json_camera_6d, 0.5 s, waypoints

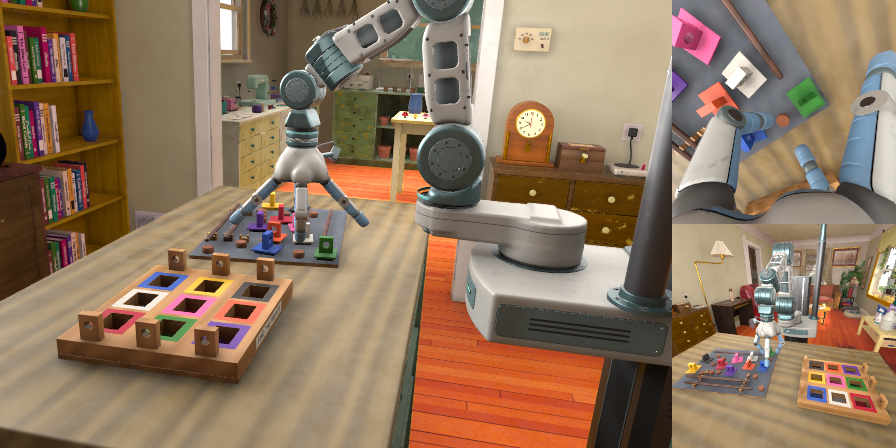R -70 6 1089, -4 96 29, 8 29 -95, 49, tips 0 -31 158, 124 0 138, 0 37 158, -124 0 138. Base. Camera 396, 4 -96 -29
{"arm": {"position": [-0.070, 0.006, 1.089], "rotation": [0.996, 0.018, 0.091, 0.081, 0.294, -0.952], "gripper": 0.049, "thumb": [0.000, -0.031, 0.158], "index": [0.124, 0.000, 0.138], "middle": [0.000, 0.037, 0.158], "ring": [-0.124, 0.000, 0.138]}, "base": [0.000, 0.000, 0.000]}

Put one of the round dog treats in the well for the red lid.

{"arm": {"position": [-0.070, 0.006, 1.089], "rotation": [0.996, 0.019, 0.090, 0.081, 0.294, -0.952], "gripper": 0.015, "thumb": [0.000, -0.015, 0.156], "index": [0.124, 0.000, 0.138], "middle": [0.000, 0.019, 0.155], "ring": [-0.124, 0.000, 0.138]}, "base": [0.000, 0.000, 0.001]}
